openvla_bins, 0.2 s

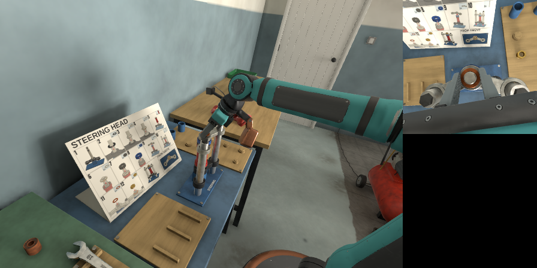R 15 -9 771, -55 61 56, 32 -47 82, 35. Camera 642, 11 -85 -52

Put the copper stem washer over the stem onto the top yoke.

128 128 128 128 128 128 122
